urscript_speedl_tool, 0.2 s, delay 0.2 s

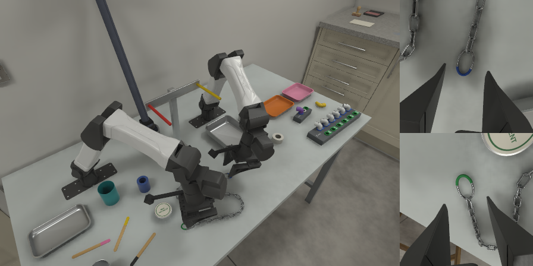R -55 692 357, 13 99 -3, -20 6 98, 54. L 89 697 549, -17 99 -3, -24 -1 97, 54. Camera 743, -1 68 73, 100 2 0

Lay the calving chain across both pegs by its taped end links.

speedl(in_tool([-0.002, -0.003, 0.053, -0.02, -0.02, -0.02]), a=5) # right
rq_move(72) # right
speedl(in_tool([-0.007, -0.002, 0.044, 0.00, 0.00, 0.00]), a=5) # left
rq_move(71) # left
